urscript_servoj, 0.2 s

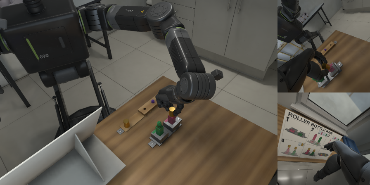R joints 122 44 -77 120 -98 98 -105, 453 -138 283, 0 0 -100, 100 0 0, 96, tips 15 -12 123, 21 106 124, 4 106 125, -13 107 122, -28 104 102. L joints 112 37 -116 53 125 -114 -153, 523 350 97, 0 0 -100, 98 21 0, 17, tips 14 -30 124, 24 -62 125, 6 -63 125, -10 -43 56, -22 -42 51. Torso joints 172. Base. Camera 944 115 641, -70 20 -69, 35 93 -9
servoj([2.1370, 0.7703, -1.3392, 2.1025, -1.7070, 1.7065, -1.8401]) # right
rq_move(0) # right
set_thumb([0.015, -0.012, 0.123]) # right
set_index([0.021, 0.106, 0.124]) # right
set_middle([0.004, 0.106, 0.125]) # right
set_ring([-0.013, 0.107, 0.122]) # right
set_little([-0.028, 0.104, 0.102]) # right
servoj([1.9467, 0.6411, -2.0183, 0.9283, 2.1760, -1.9957, -2.6709]) # left
rq_move(209) # left
set_thumb([0.014, -0.030, 0.124]) # left
set_index([0.024, -0.062, 0.125]) # left
set_middle([0.006, -0.063, 0.125]) # left
set_ring([-0.010, -0.043, 0.056]) # left
set_little([-0.022, -0.042, 0.051]) # left
set_torso([0.172])
set_base([0.000, 0.000, 0.0000])

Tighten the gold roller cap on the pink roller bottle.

servoj([2.1408, 0.7691, -1.3369, 2.1017, -1.7040, 1.7095, -1.8400]) # right
servoj([1.9473, 0.7361, -1.9859, 0.9450, 2.3229, -1.8745, -2.3004]) # left
rq_move(199) # left
set_thumb([0.015, -0.029, 0.124]) # left
set_index([0.024, -0.065, 0.125]) # left
set_middle([0.006, -0.064, 0.125]) # left
set_ring([-0.011, -0.044, 0.055]) # left
set_little([-0.021, -0.041, 0.051]) # left
set_torso([0.171])
set_base([0.000, 0.000, -0.0002])
